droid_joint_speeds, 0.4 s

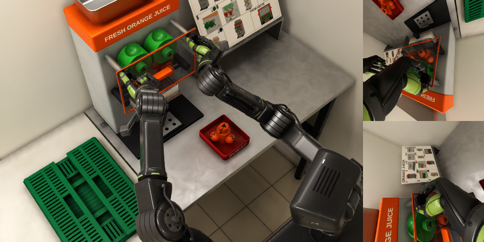R joints 93 -1 -41 64 -11 -103 162, 686 -125 403, 100 -1 0, -1 -87 -50, 29, tips 17 24 124, 25 68 125, 5 67 125, -10 42 56, -22 42 51. L joints 138 24 -120 67 -64 42 60, 685 131 407, 100 1 0, 0 59 81, 29, tips 14 -26 125, 24 -70 126, 5 -70 125, -10 -42 56, -22 -41 51. Torso joints 311. Base. Camera -80 509 1305, 48 -36 -80, -62 -78 -2

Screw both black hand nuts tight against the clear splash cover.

[-0.05, 0.24, -0.51, 0.24, -0.19, 0.14, -0.52, 0.53, -0.002, -0.018, 0.001, -0.002, 0.019, 0.001, 0.003, 0.020, 0.000, 0.001, -0.006, 0.016, -0.001, -0.003, 0.011, -0.12, 0.31, 0.11, 0.28, 0.14, -0.64, 0.54, 0.51, 0.002, 0.022, 0.000, 0.000, -0.014, 0.001, 0.003, -0.017, 0.001, 0.001, 0.003, 0.011, 0.001, 0.003, 0.012, -0.001, 0.000, 0.000, 0.000]
